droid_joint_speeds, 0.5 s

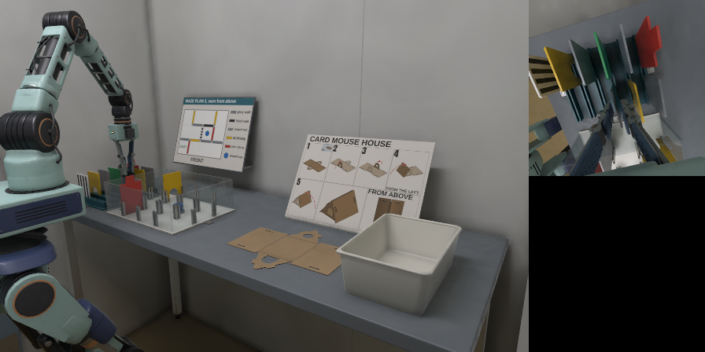R joints -33 32 -2 101 2 47 -61, 456 257 123, 0 0 -100, 100 1 0, 19. Torso joints 354. Base. Camera -366 -1081 427, 77 60 -23, 61 -79 -2

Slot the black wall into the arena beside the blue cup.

[0.01, 0.05, 0.01, 0.01, 0.00, -0.06, 0.00, 0.86, 0.000, 0.000, 0.000, 0.000]
